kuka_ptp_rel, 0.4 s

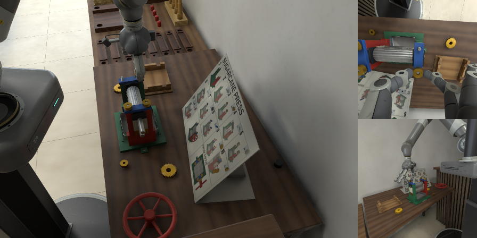R joints -24 32 37 119 -42 44 -40, 320 379 213, 0 0 -100, -34 94 0, 23, tips 0 -23 176, 30 121 160, 0 24 177, -30 124 157. Torso joints 883. Base. Camera 532 -427 845, -6 68 -73, 100 9 0

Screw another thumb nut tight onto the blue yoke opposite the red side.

PTP_REL {A1 -1.90, A2 -0.67, A3 -2.26, A4 -0.09, A5 2.29, A6 -0.63, A7 9.08}
GRIP(4.1)
SET_thumb({thumb_x 0.0, thumb_y 19.9, thumb_z -10.0})
SET_index({index_x 0.0, index_y -11.9, index_z 10.4})
SET_middle({middle_x 0.0, middle_y -26.4, middle_z -14.8})
SET_ring({ring_x 0.0, ring_y -8.7, ring_z 6.9})
